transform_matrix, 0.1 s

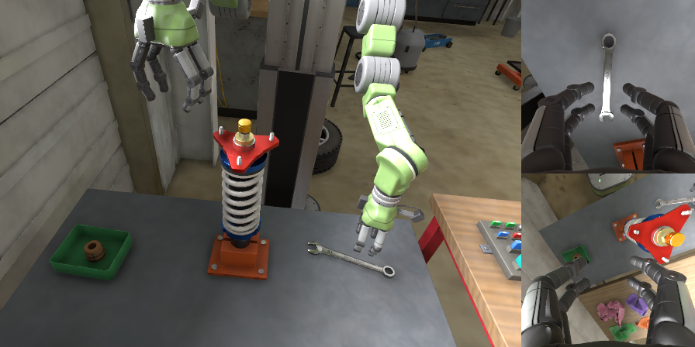R 593 -193 459, 0 0 -100, 28 96 1, 60, tips 18 -38 146, 18 38 146, -18 38 146, -18 -38 147. L 541 241 100, 0 0 -100, 98 -18 0, 40, tips 18 28 146, 18 -28 146, -18 -28 146, -18 28 146. Base. Camera 1073 21 726, -75 -8 -65, -16 98 6
right matrix: -0.960 0.281 0.002 0.593 0.281 0.960 0.005 -0.193 -0.001 0.005 -1.000 0.459; gripper: 0.060; thumb: 0.018 -0.038 0.146; index: 0.018 0.038 0.146; middle: -0.018 0.038 0.146; ring: -0.018 -0.038 0.147
left matrix: 0.184 0.983 0.001 0.541 0.983 -0.184 0.001 0.241 0.001 0.001 -1.000 0.100; gripper: 0.040; thumb: 0.018 0.028 0.146; index: 0.018 -0.028 0.146; middle: -0.018 -0.028 0.146; ring: -0.018 0.028 0.146
base: 0.000 0.000 0.000

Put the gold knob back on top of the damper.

done
